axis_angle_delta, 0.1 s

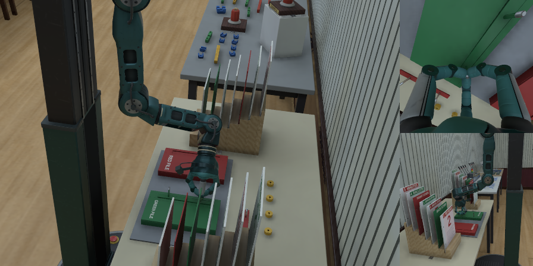R 316 -40 791, -2 -14 -99, -7 99 -14, 0, tips 0 -7 136, 9 5 136, -7 4 136. Base. Camera 445 -1264 1900, -10 82 -57, 99 16 6

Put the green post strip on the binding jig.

position: -0.1 0.1 -0.2; rotation: 0.93 0.14 0.33 4.0; gripper: 0.9; thumb: 0.0 1.6 -1.3; index: -2.2 -1.3 -2.3; middle: 2.0 -1.1 -2.0
base: 0.0 0.0 0.0
